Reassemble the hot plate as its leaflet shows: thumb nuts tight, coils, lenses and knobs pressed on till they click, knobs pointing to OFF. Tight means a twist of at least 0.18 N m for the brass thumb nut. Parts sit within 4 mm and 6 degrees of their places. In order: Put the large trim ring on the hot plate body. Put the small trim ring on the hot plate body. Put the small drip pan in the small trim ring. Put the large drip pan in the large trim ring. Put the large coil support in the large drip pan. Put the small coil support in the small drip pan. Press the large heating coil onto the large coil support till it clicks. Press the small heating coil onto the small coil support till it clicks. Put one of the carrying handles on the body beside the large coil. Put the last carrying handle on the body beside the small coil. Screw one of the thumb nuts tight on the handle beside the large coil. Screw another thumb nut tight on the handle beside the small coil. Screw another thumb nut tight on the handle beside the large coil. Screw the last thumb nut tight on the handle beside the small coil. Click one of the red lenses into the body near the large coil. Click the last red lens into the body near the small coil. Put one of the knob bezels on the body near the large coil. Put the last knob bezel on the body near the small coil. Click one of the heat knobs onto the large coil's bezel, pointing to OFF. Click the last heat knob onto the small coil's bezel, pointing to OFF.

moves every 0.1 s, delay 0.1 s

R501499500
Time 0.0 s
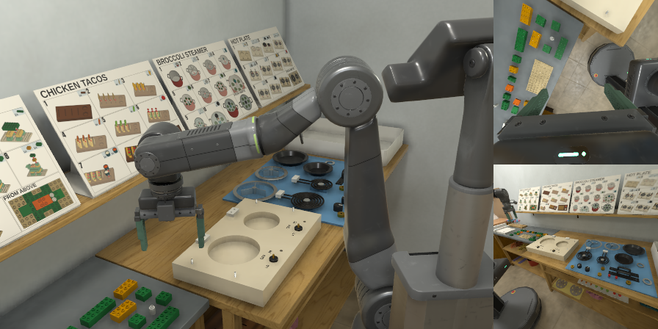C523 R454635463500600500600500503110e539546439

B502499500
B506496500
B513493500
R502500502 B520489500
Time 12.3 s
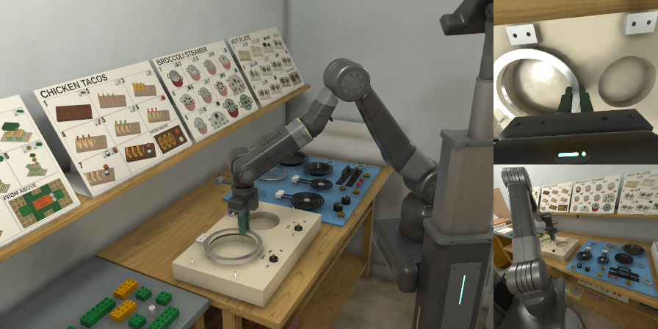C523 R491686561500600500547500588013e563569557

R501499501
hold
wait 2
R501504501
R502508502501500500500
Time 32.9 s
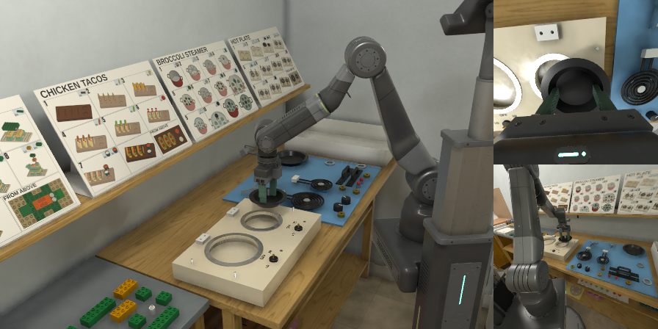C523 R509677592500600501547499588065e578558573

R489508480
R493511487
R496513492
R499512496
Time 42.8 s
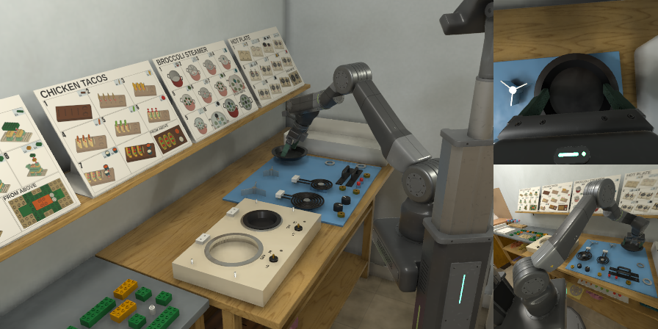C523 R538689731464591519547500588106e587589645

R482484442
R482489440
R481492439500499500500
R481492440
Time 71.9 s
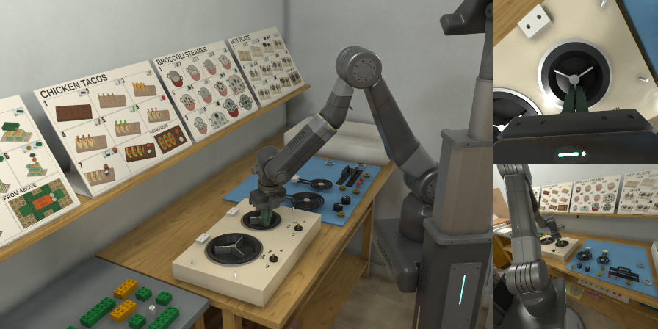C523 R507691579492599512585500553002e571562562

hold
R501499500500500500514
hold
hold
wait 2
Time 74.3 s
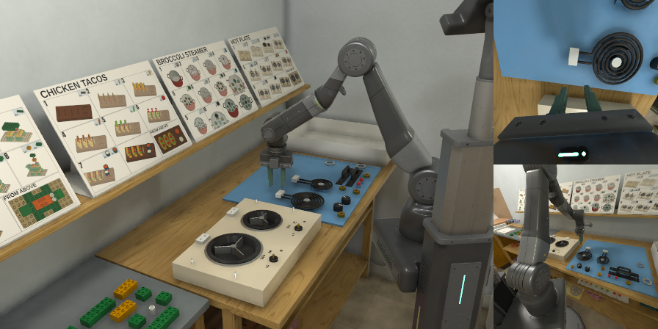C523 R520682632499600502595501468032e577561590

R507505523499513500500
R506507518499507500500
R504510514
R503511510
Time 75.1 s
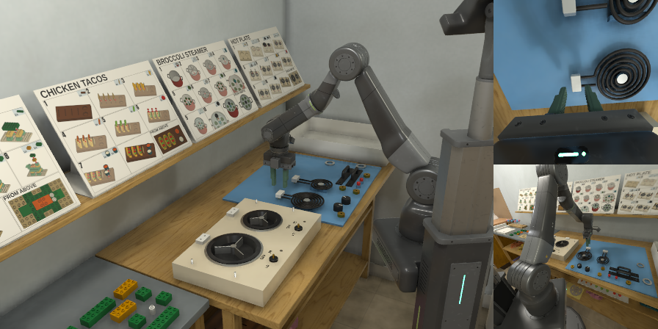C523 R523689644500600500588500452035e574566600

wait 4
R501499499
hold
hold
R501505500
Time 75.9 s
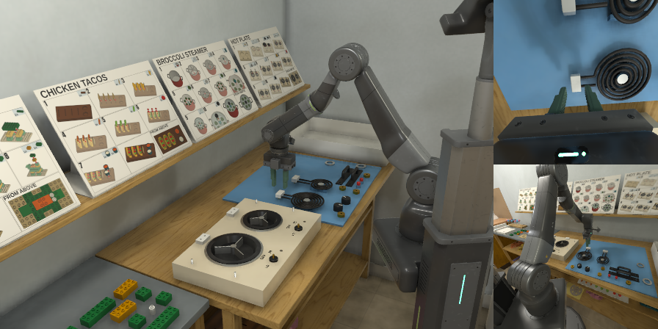C523 R523689644500600500588500452035e573566600

R502511500
R502514500
R502514500
R501512500
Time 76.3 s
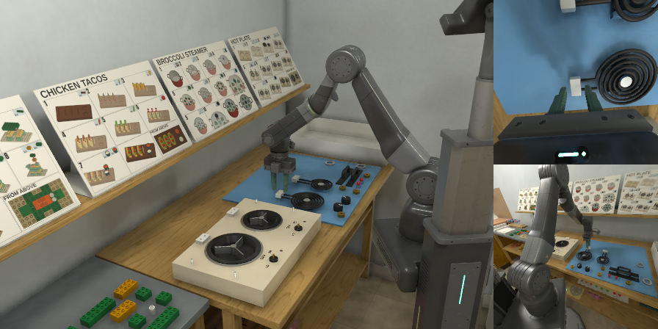C523 R524694644500600500588500452035e571568601

R501508500
R501503499
hold
hold
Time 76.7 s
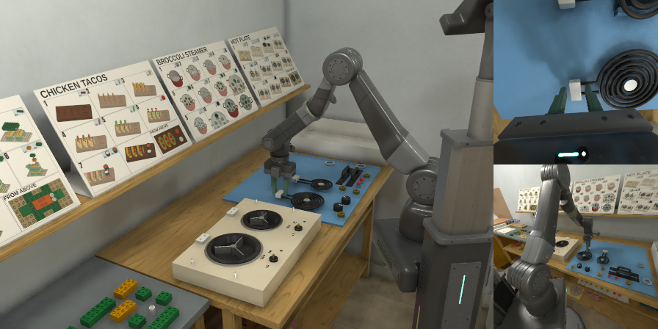C523 R524697644500600500588500452035e569570602

R500499500501500500465
hold
hold
hold
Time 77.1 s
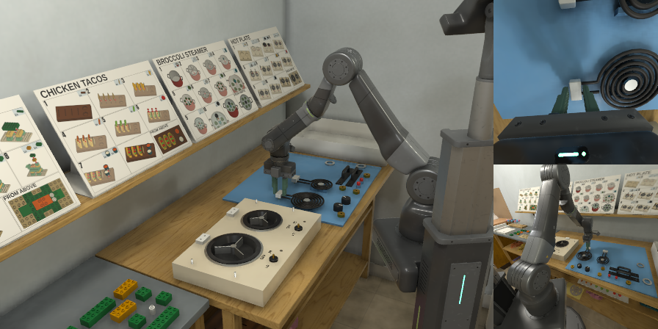C523 R523697644500600501588500452022e569570602

hold
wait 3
R501490499
R501480499
R498471494
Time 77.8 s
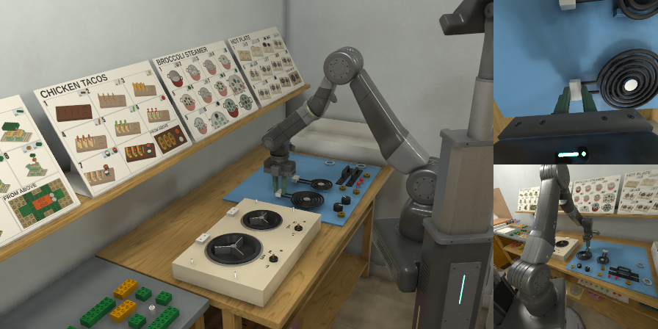C523 R523695644500600501588501452021e570569601

R492468488
R484469478
R477472468
R469477459
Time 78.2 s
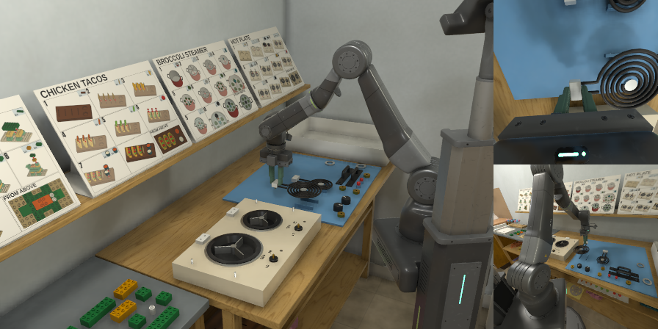C523 R517681635500600501588501452021e575563593

R465482452
R463487449
R462491449
R462493449
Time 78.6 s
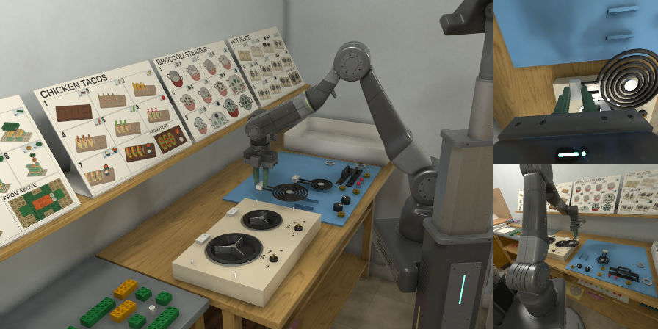C523 R503675617500600501588501452021e573562585

R462493449
R462493449
R462493449
R462494449499499500500
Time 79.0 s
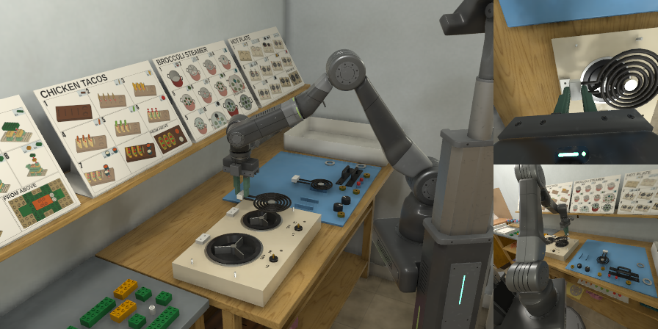C523 R485672591500600501588500452021e564568572

R462494449
R464494452
R467495456
R472498462
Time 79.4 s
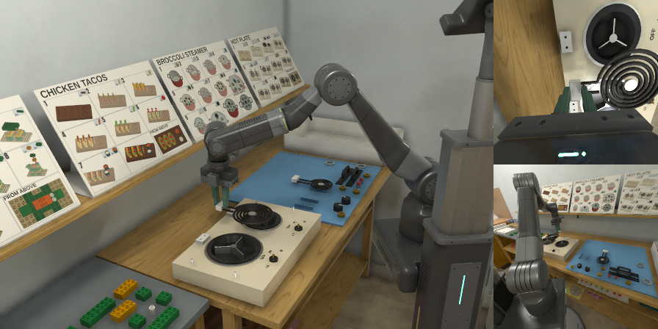C523 R469670570500600501588500453021e555576562

R475501467
R480505474
R486508480
R491511487
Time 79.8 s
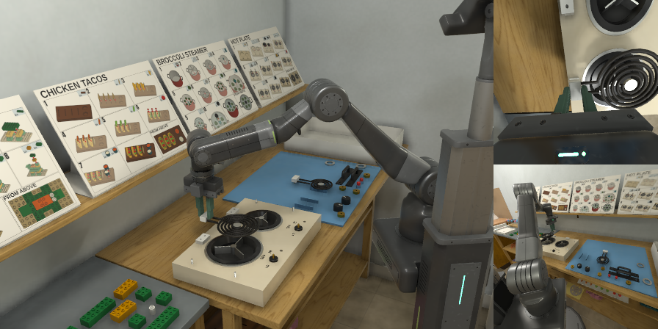C523 R461672559500600501588500453021e550582557

R495512492
R498512497
R500509499
R501505500
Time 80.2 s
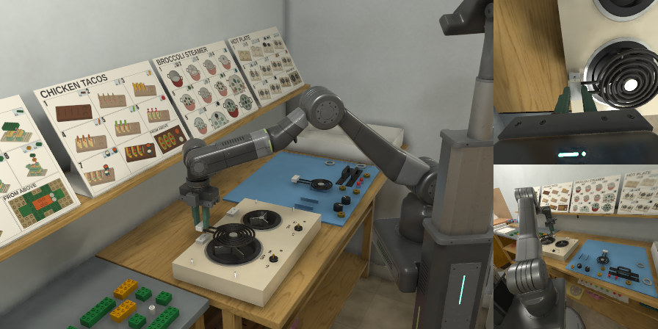C523 R459677555500600501588501453021e547587554

hold
hold
hold
R501499501500500499500
hold
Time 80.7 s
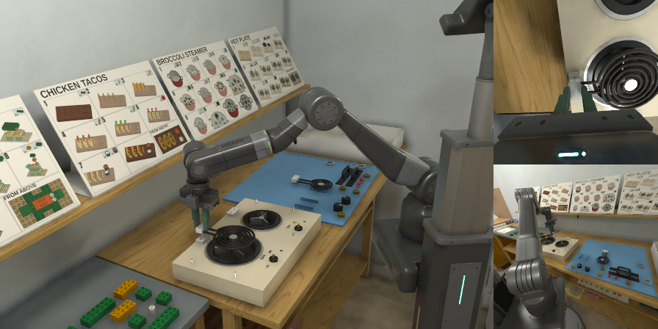C523 R459678555500600501588501453021e546587554

hold
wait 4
R502498502
hold
hold
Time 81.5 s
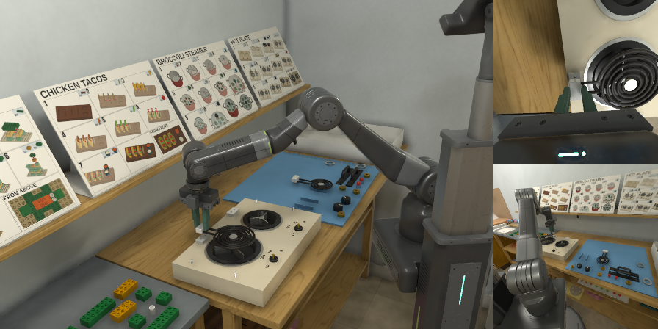C523 R459678555500600501588500453021e546588554

R501499501
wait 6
R501504501
R501509501
R501511501
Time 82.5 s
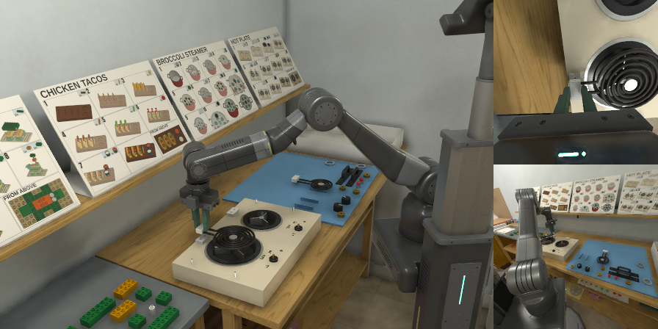C523 R459681556500600501588500453021e545588554

R501510501499500500500
R501508501
R502506501
hold
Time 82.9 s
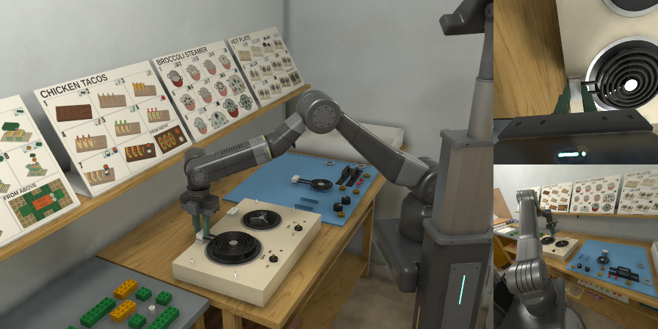C523 R459685556500600500588500453021e545590554

hold
R501500500500499500513
hold
hold
hold
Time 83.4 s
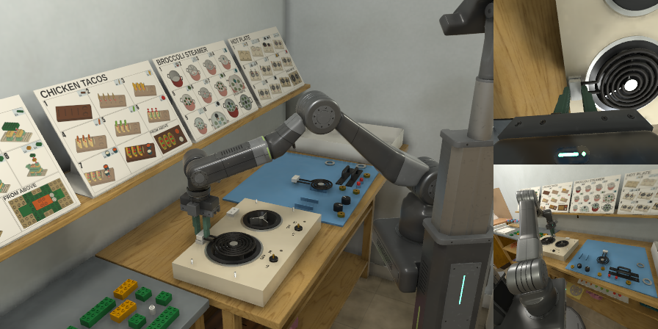C523 R459685556500600501588500453021e544590554

hold
hold
R503490500
R508482498500500500485
R522484490
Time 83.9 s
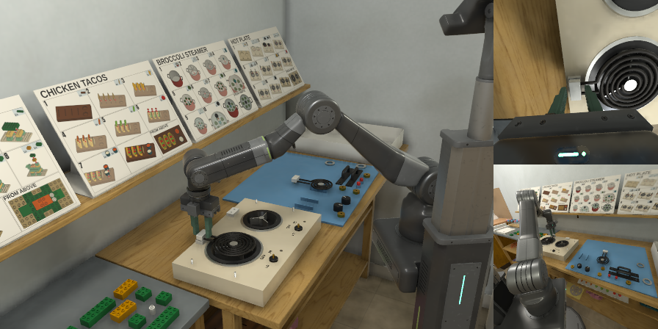C523 R459684555500600500589500453034e545589554

R535493482500500500474
R542497477
R542500478500500500478
R534505482
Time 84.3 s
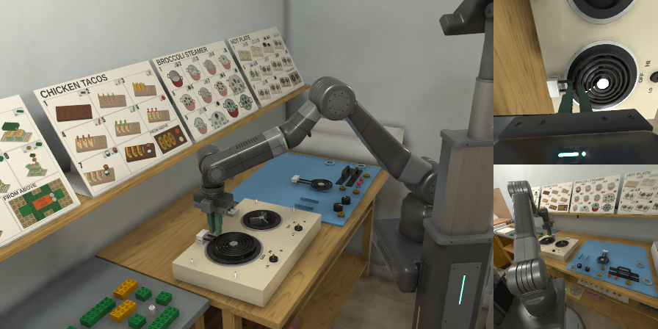C523 R472680549500600501589500454007e554578551

R524511488
R513514494
R505513499
R501512501
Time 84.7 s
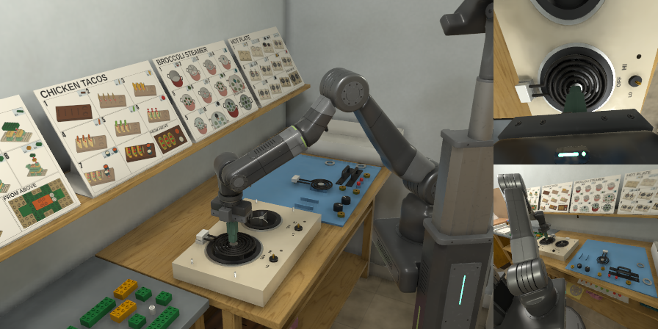C523 R483684543500600501589500453000e560574548

R501512501
R501515501
R501516501
hold
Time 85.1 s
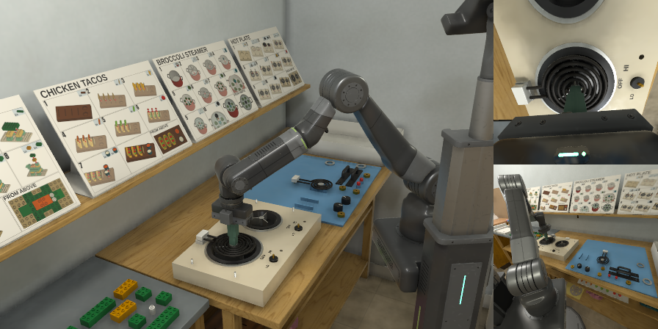C523 R483685543499600500589501454000e559574548

hold
hold
R501507501
R502498503
R506490512
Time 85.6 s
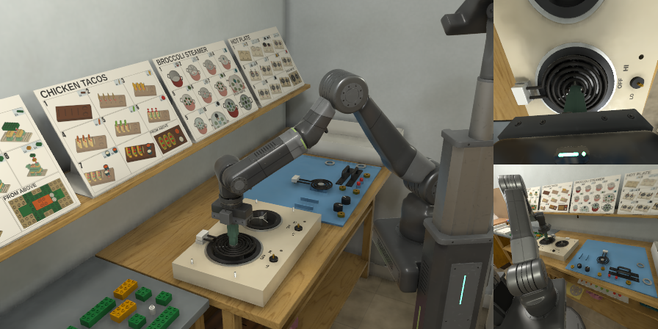C523 R483685543500600500589500454000e559574548

R512483525500500501510
R520486541499501501507
R526495553500501500509
R528500558
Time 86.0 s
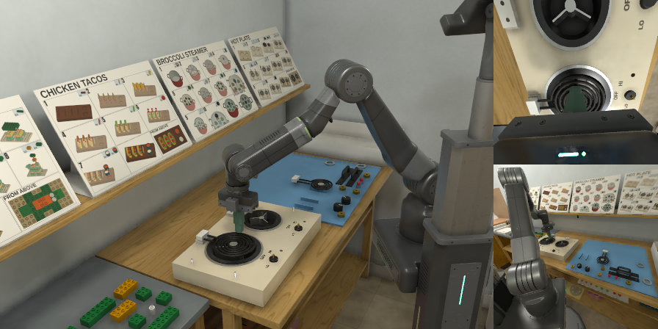C523 R490681559500600500588500453010e565568557

R528501558
R527501558500500500500
R527501558500500500507
R527501557
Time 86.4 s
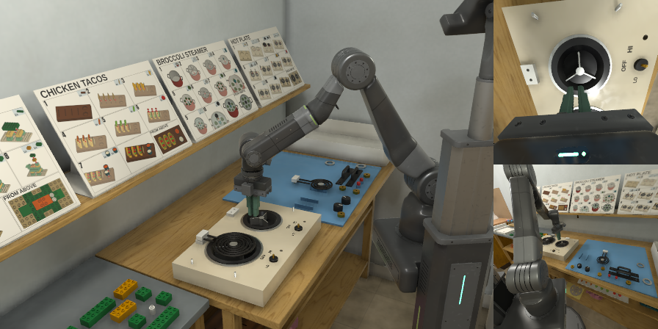C523 R499681581500600500588500453015e569564566

R528501557500500500503
R528501558
R528501558501500499503
R527501557
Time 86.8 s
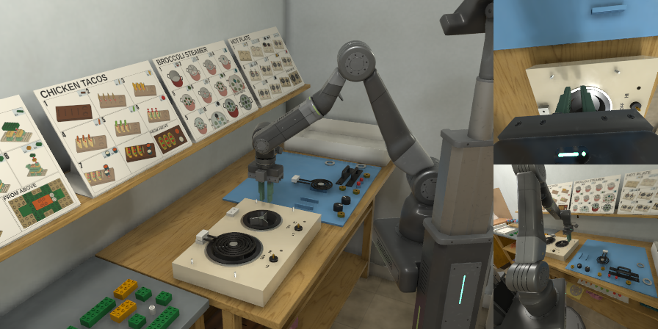C523 R510682606500600499588500453021e573561578

R527501557501501500503
R527501557
R527501557500500500504
R527501557
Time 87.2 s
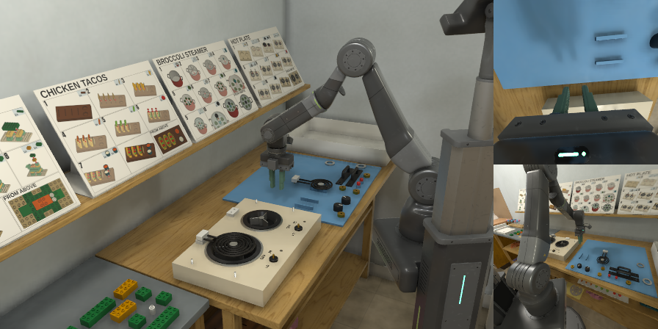C523 R521683631500600500588500452028e577561590

R527502557
R526502553
R524501549501501500505
R521500543
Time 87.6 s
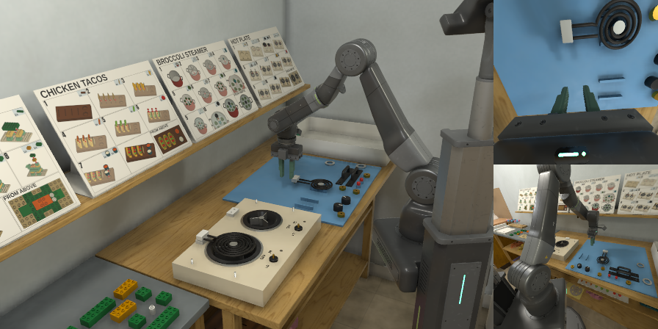C523 R533684658500600499588500452033e580564606

R519501538
R516502533
R514504528
R511505522
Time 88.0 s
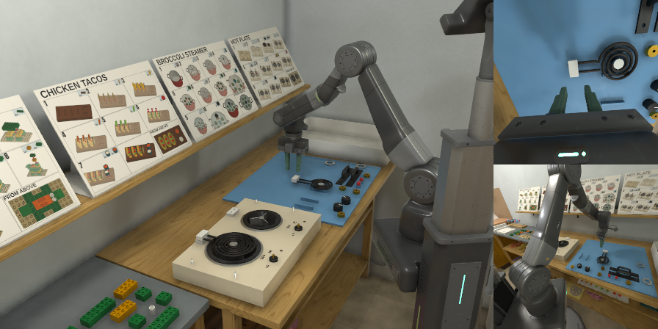C523 R539685671500600499588500452033e581566613

R508507516
R506509508
R503509503
hold
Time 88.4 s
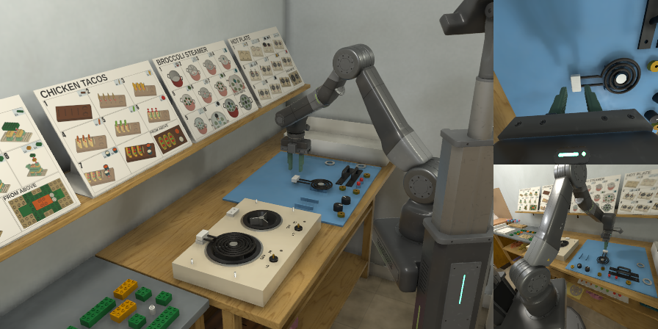C523 R542689678500600500588500452033e581570618

R501501499
hold
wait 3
R500499498
hold
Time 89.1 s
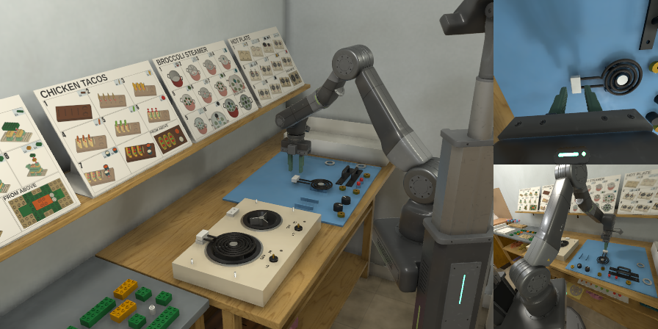C523 R542689678500600500588500452033e580570619

hold
hold
R501505498
R500511498
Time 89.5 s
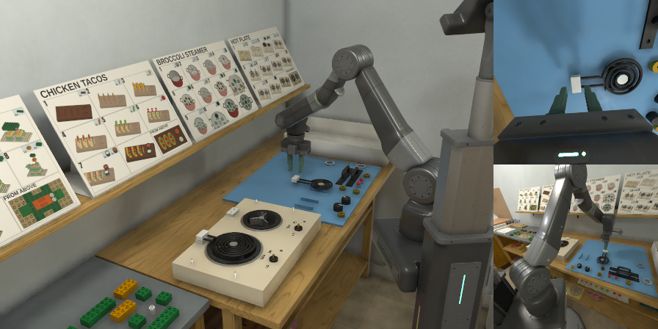C523 R542689677500600500588500452033e580570618

R500515498500499500500
R501514498
R501511499
R501507499
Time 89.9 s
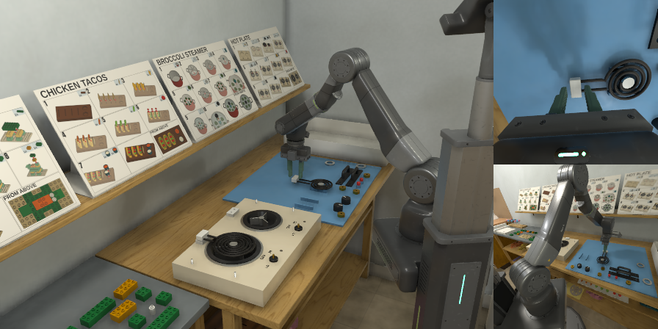C523 R541696677500600500588500452033e578573621

R501503499
hold
hold
R500499500501500500467
hold
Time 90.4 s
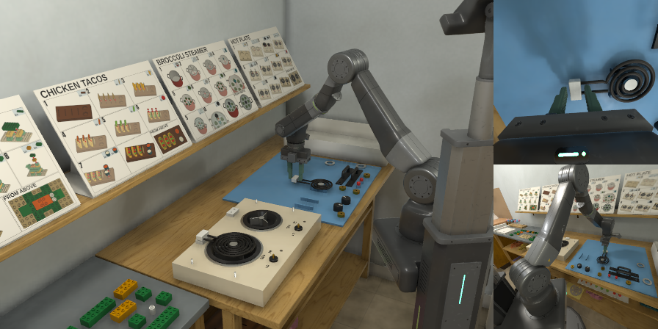C523 R541697677500600500588500452033e577574621

R501499499500500500500
hold
hold
hold
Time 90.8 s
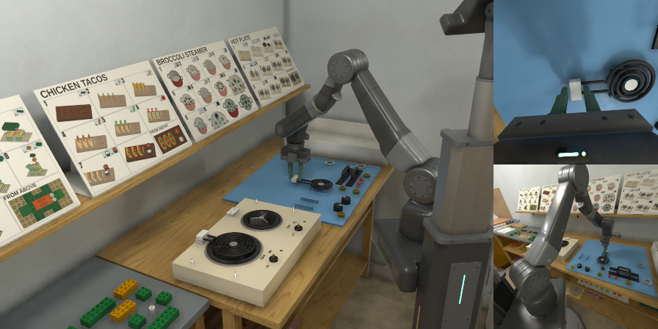C523 R541697677500600500588500452021e577574621

hold
hold
R500491498
R497483494
R488480482
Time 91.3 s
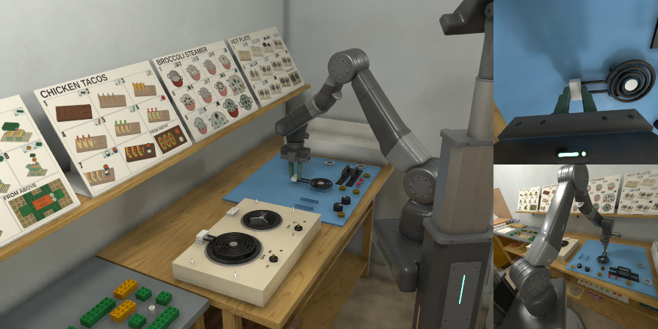C523 R541695677500600500588500452021e578573620

R478483470
R470484461
R466485455
R465485452
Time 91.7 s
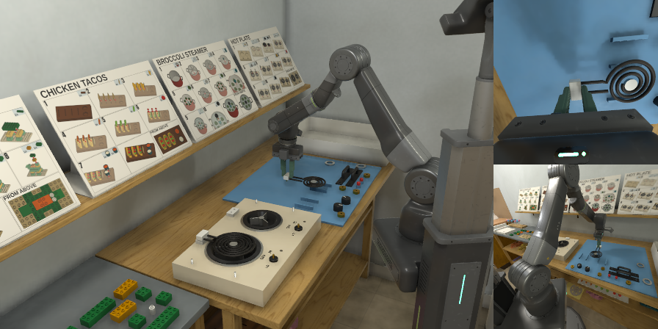C523 R529687661500600501588500452021e576568608

R464485452
R464485453
R464485453
R465485452
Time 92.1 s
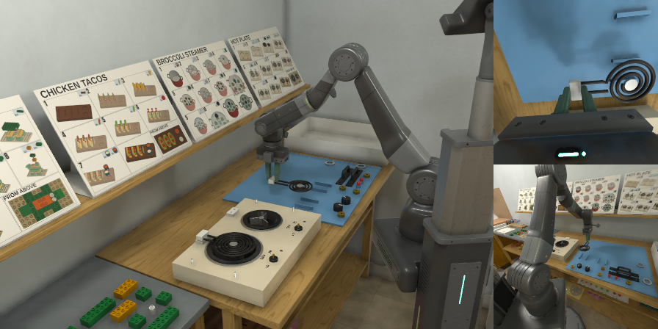C523 R513681640500600501588500452021e572565596

R464485452
R464485453
R465485454499499500500
R467486456
